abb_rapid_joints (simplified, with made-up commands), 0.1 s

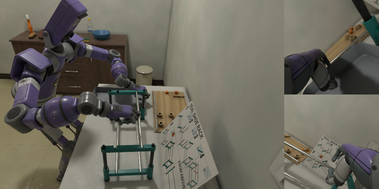R joints 90 67 -40 91 85 -52 1, 630 -336 248, 32 23 -92, 89 25 37, 15, tips 18 26 107, 18 68 108, 6 43 74, -10 40 66. L joints 95 39 -86 105 11 -80 82, 606 155 31, 28 19 -94, -94 -14 -31, 11, tips 18 -28 107, 18 -65 107, 6 -43 74, -10 -40 66. Torso joints 365. Base. Camera 780 -963 830, -14 82 -56, 98 20 4
T_ROB_R: MoveAbsJ [90.0,66.5,-40.4,90.5,84.5,-51.6,0.7], v10, fine, tool0;
T_ROB_R: g_MoveTo 14.8;
T_ROB_R: Set_thumb [17.7,25.7,106.8];
T_ROB_R: Set_index [17.6,67.6,107.8];
T_ROB_R: Set_middle [5.7,43.5,73.9];
T_ROB_R: Set_ring [-9.8,40.3,65.8];
T_ROB_L: MoveAbsJ [94.9,39.3,-86.5,104.6,11.0,-79.8,82.5], v10, fine, tool0;
T_ROB_L: g_MoveTo 11.2;
T_ROB_L: Set_thumb [17.7,-27.7,106.8];
T_ROB_L: Set_index [17.6,-64.6,107.3];
T_ROB_L: Set_middle [6.1,-43.3,74.4];
T_ROB_L: Set_ring [-10.0,-40.3,65.8];
Set_torso [364.7];
Set_base [0.0,0.0,0.0];

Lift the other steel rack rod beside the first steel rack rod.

T_ROB_R: g_MoveTo 15.0;
T_ROB_R: Set_thumb [17.6,25.0,107.5];
T_ROB_R: Set_index [17.7,67.5,107.1];
T_ROB_R: Set_middle [5.7,43.5,74.0];
T_ROB_R: Set_ring [-9.8,40.8,65.5];
T_ROB_L: MoveAbsJ [94.9,39.3,-86.5,104.7,11.0,-79.9,82.5], v10, fine, tool0;
T_ROB_L: g_MoveTo 10.9;
T_ROB_L: Set_thumb [17.7,-27.6,106.8];
T_ROB_L: Set_index [17.1,-63.5,106.3];
T_ROB_L: Set_middle [6.1,-43.4,73.9];
T_ROB_L: Set_ring [-10.0,-40.2,65.9];
Set_base [0.0,-0.1,0.0];
